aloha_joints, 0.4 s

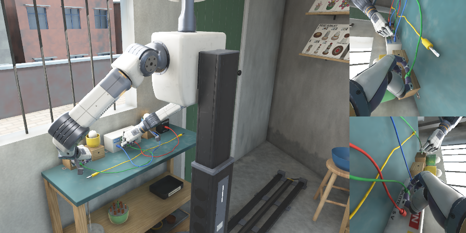R joints 36 28 -89 88 -12 -24 6, 479 5 36, 68 0 -74, 0 100 0, 3, tips 20 33 107, 18 57 108, 6 45 63, -11 43 56, -22 42 51. L joints 9 55 -49 84 -50 19 31, 480 297 35, 68 0 -73, 0 100 0, 2, tips 18 -34 106, 23 -57 108, 6 -45 63, -10 -43 56, -22 -42 51. Torso joints 840. Base. Camera -659 855 711, 63 -70 -34, -74 -67 1
[0.165, 0.958, -0.857, 1.463, -0.865, 0.332, 0.541, 0.02, 0.018, -0.034, 0.106, 0.023, -0.057, 0.108, 0.006, -0.045, 0.063, -0.010, -0.043, 0.056, -0.022, -0.042, 0.051, 0.628, 0.489, -1.559, 1.539, -0.202, -0.410, 0.112, 0.03, 0.020, 0.033, 0.107, 0.018, 0.057, 0.108, 0.006, 0.045, 0.063, -0.011, 0.043, 0.056, -0.022, 0.042, 0.051, 0.840, 0.000, 0.000, 0.000]

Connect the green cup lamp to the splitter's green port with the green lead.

[0.164, 0.958, -0.858, 1.463, -0.865, 0.333, 0.541, 0.11, 0.017, -0.028, 0.106, 0.018, -0.064, 0.107, 0.006, -0.045, 0.062, -0.010, -0.043, 0.056, -0.021, -0.041, 0.051, 0.629, 0.488, -1.557, 1.536, -0.202, -0.410, 0.112, 0.13, 0.019, 0.026, 0.108, 0.017, 0.066, 0.108, 0.006, 0.044, 0.066, -0.010, 0.042, 0.058, -0.021, 0.041, 0.051, 0.840, 0.000, 0.000, 0.000]
